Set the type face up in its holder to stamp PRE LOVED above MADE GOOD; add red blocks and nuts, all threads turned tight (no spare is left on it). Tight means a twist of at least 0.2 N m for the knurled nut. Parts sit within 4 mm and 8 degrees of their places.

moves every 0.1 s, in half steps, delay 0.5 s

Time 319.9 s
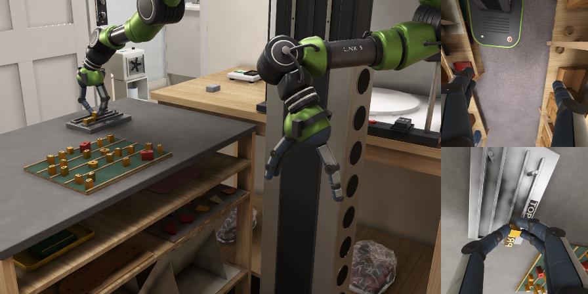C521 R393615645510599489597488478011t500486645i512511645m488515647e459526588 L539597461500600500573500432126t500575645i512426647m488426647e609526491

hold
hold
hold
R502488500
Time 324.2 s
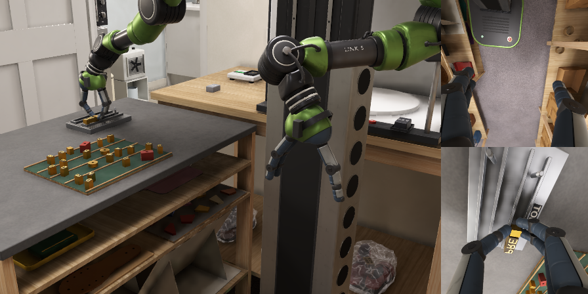C521 R393620645506599491597492479010t500486645i512511645m488515647e459525589 L539597462500600500573500432126t500575645i512426647m488426647e609526491

hold
Rt500504498m500495498
hold
hold
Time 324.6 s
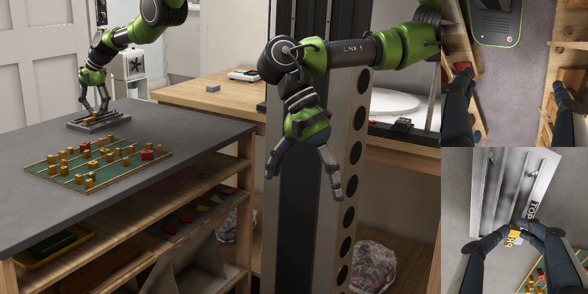C521 R393615645506599491597492479011t500485646i512511645m488514647e461527586 L539597461500600500573500432126t500575645i512426647m488426647e609526491

hold
hold
hold
R502488498
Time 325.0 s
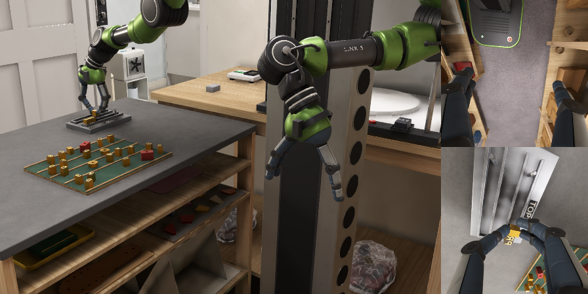C521 R393615645506599491597492479011t500485645i512511645m488514647e461527586 L539597462500600500573500432126t500575645i512426647m488426647e609526491

R502478498
R502466498500500502500
R504464498502500506500
R508474500510500518500
R512490498519500527500
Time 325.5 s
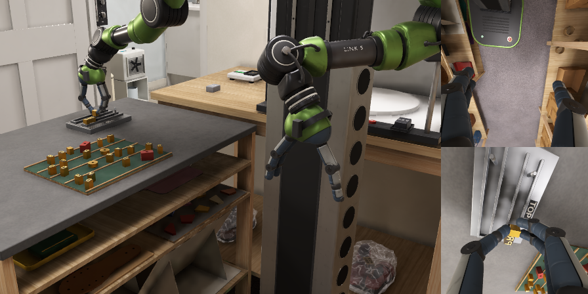C521 R393615645506599491597492479011t500485645i512511645m488514647e461527586 L539597462500600500573500432126t500575645i512426647m488426647e609526491

R512512498521500531500
R510526498519500527500
R508528500510500518500
R504524500
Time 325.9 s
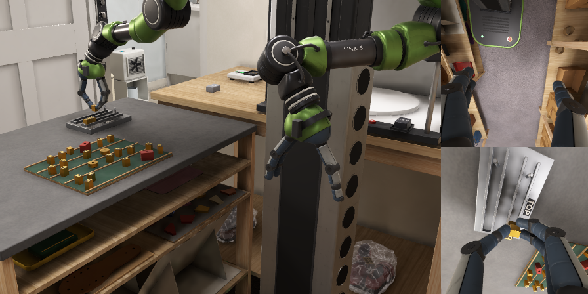C521 R393609645503600493598496478011t500485645i512511645m488514647e464529583 L539597462500600500573500432126t500575645i512426647m488426647e609526491

R502514500502500504500
R500506500
hold
hold
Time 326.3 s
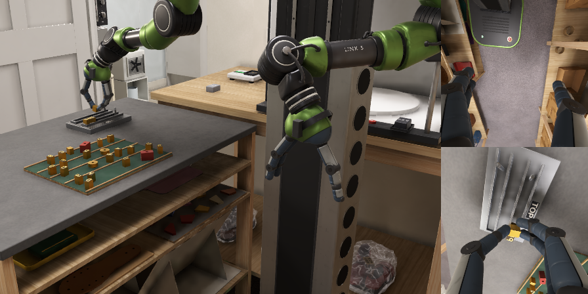C521 R394612645487599503597514479011t500485645i512511645m488514647e471532577 L539597461500600500573500432126t500575645i512426647m488426647e609526491

hold
hold
hold
R500506500500500498500
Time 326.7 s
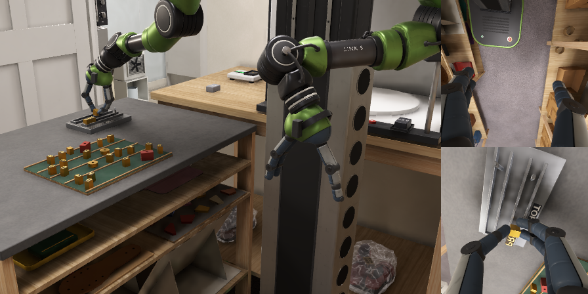C521 R394615645485599504597515479011t500485645i512511645m488514647e471532577 L539597462500600500573500432126t500575645i512426647m488426647e609526491

R500514500498498498500
R500518500
R502516500
R504512498
R506508498
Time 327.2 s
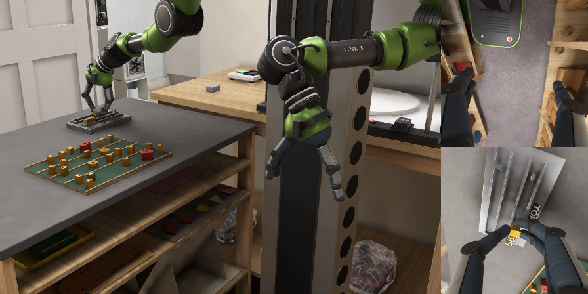C521 R394615645485599504597515479011t500485645i512511645m488514647e471532577 L539597461500600500573500432126t500575645i512426647m488426647e609526491

R506506498500500496500
R504504498496500494500
R498504500490500486500
R494506500485500478500
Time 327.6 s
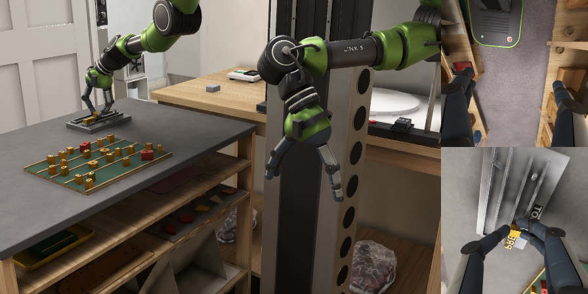C521 R394617645486599503597514480011t500485645i512511645m488514647e470531579 L539597462500600500573500432126t500575645i512426647m488426647e609526491

R492508500483500474500
R490506500483500474500
R492502500485500480500
R496500498492500486500
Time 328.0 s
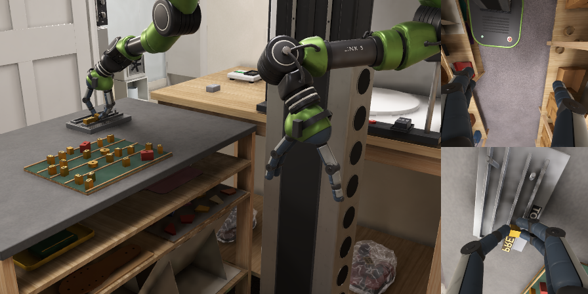C521 R395619645488599502597512480011t500485645i512511645m488514646e469531580 L539597461500600500573500432126t500575645i512426647m488426647e609526491

R498500498496500492500t500502500
hold
hold
hold
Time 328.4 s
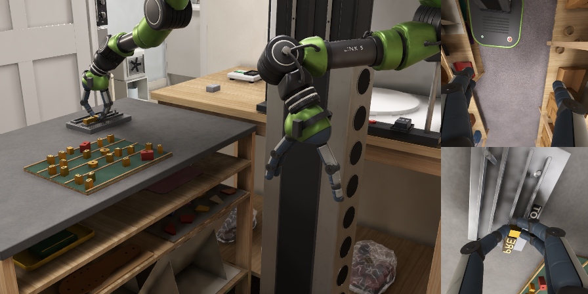C521 R393620645502600493598497479010t500485645i512511645m488514647e461526588 L539597462500600500573500432126t500575645i512426647m488426647e609526491

R500498500
hold
hold
hold
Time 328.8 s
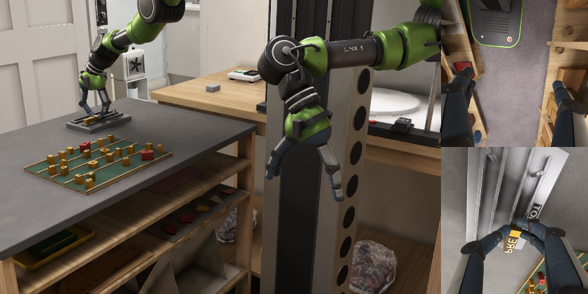C521 R393620645507599490597491479010t500486645i512511645m488515647e458525590 L539597462500600500573500432126t500575645i512426647m488426647e609526491

hold
R502498498t500501500m500498499
Rt500499500i500501500m500501500
Rt500498500i500502500m500502500
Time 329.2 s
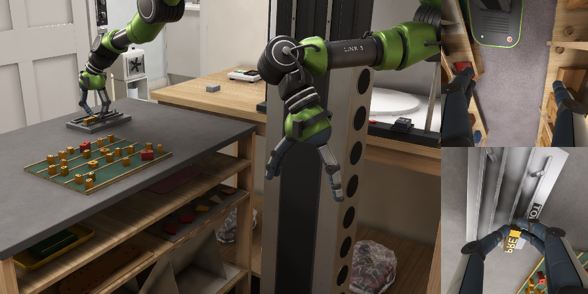C521 R393620645507599490597491479011t500485645i512511645m488515647e458525590 L539597462500600500573500432126t500575645i512426647m488426647e609526491

Rt500497500i500504500m500503500
R502498500t500496500i500504500m500503500
Rt500497500i500504500
Ri500504501
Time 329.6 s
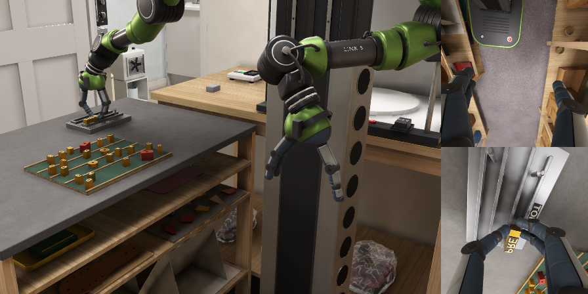C521 R393620645507599490597491479012t500484646i512511645m488515647e458525590 L539597462500600500573500432126t500575645i512426647m488426647e609526491

hold
hold
R502488498i500502501
R502478496i500501500
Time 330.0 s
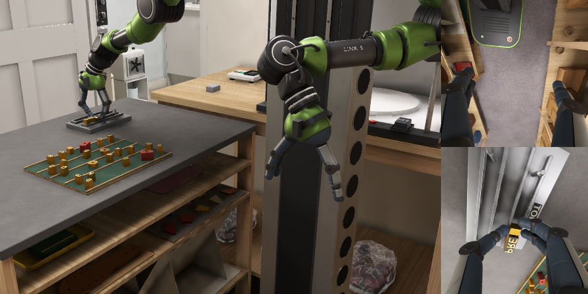C521 R393620645507599490597491479019t500481646i512515645m488518647e458525590 L539597462500600500573500432126t500575645i512426647m488426647e609526491

R504462494i500501500
R506452492
R512458484500498500500
R519472469500494500500
R534488443502488500500
